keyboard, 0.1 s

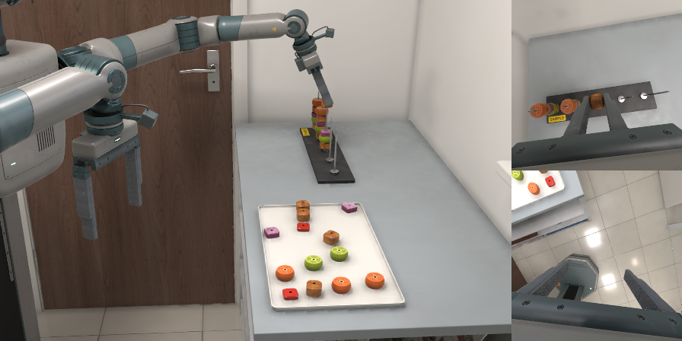R -260 569 1068, 0 100 0, -41 0 -91, 128. L 222 639 1958, 41 91 2, 6 0 -100, 32. Base. Camera 1644, 0 41 91, 100 0 0

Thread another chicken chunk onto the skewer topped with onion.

L> f10 x2
